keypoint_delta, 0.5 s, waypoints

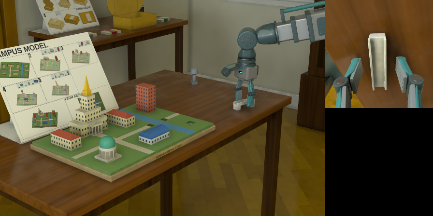R 296 618 1843, 0 100 0, -56 0 83, 50. Base. Camera 646, 0 33 94, 100 0 0

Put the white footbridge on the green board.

R500500500478499532521499468 B500500500
